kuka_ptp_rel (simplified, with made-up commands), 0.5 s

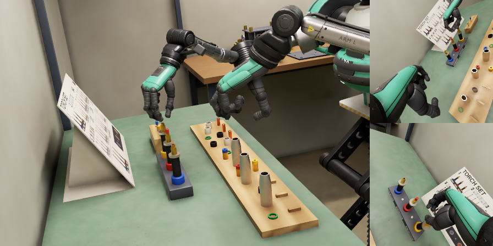R joints 75 20 -48 76 52 -77 11, 647 -54 154, 2 2 -100, 87 49 3, 16, tips 15 31 124, 24 62 126, 7 62 125, -9 40 66, -22 39 59. L joints 86 70 -59 102 90 -75 1, 527 288 220, -1 0 -100, -86 50 0, 30, tips 16 -15 110, 16 -76 109, 6 -44 74, -10 -40 66, -21 -39 60. Torso joints 252. Base. Camera 774 1106 519, -15 -93 -32, -97 20 -12

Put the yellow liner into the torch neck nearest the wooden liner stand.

R: PTP_REL {A1 -4.69, A2 11.08, A3 4.98, A4 1.17, A5 6.83, A6 0.50, A7 -11.77}
R: GRIP(15.9)
L: GRIP(19.7)
L: SET_thumb({thumb_x 1.1, thumb_y -7.4, thumb_z -0.7})
L: SET_index({index_x 0.2, index_y 4.2, index_z -0.1})
L: SET_middle({middle_x 0.0, middle_y -0.1, middle_z 0.4})
L: SET_ring({ring_x 0.1, ring_y -1.0, ring_z 0.2})
L: SET_little({little_x 0.4, little_y -1.7, little_z -0.7})
